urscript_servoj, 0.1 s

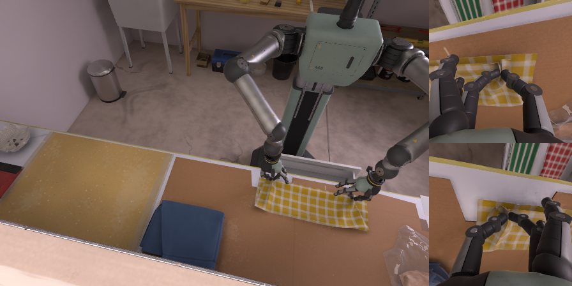R joints 98 32 -123 94 -55 6 47, 559 -176 888, 3 11 -99, -25 96 9, 0, tips 0 4 142, 23 77 145, 0 20 145, -23 77 145. L joints 95 36 -117 91 -60 5 42, 568 202 892, 4 -10 -99, 23 97 -9, 0, tips 0 9 144, 23 -78 145, 0 -7 147, -23 -78 145. Torso joints 788. Base. Camera 1230 -285 1979, -59 -14 -79, -23 97 1
servoj([1.7138, 0.5608, -2.1427, 1.6323, -0.9587, 0.1099, 0.8183]) # right
rq_move(255) # right
set_thumb([0.000, 0.004, 0.142]) # right
set_index([0.023, 0.077, 0.145]) # right
set_middle([0.000, 0.020, 0.145]) # right
set_ring([-0.023, 0.077, 0.145]) # right
servoj([1.6600, 0.6251, -2.0417, 1.5887, -1.0468, 0.0887, 0.7403]) # left
rq_move(255) # left
set_thumb([0.000, 0.009, 0.144]) # left
set_index([0.023, -0.078, 0.145]) # left
set_middle([0.000, -0.007, 0.147]) # left
set_ring([-0.023, -0.078, 0.145]) # left
set_torso([0.788])
set_base([0.000, 0.000, 0.0000])

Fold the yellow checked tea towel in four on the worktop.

servoj([1.7075, 0.5445, -2.1440, 1.6124, -0.9719, 0.1214, 0.8257]) # right
set_thumb([0.000, 0.020, 0.131]) # right
set_index([0.023, 0.078, 0.145]) # right
set_middle([0.000, -0.011, 0.130]) # right
set_ring([-0.023, 0.078, 0.145]) # right
servoj([1.6545, 0.6147, -2.0424, 1.5730, -1.0552, 0.0996, 0.7455]) # left
set_thumb([0.000, -0.014, 0.131]) # left
set_index([0.023, -0.079, 0.145]) # left
set_middle([0.000, 0.030, 0.123]) # left
set_base([0.000, 0.000, 0.0001])
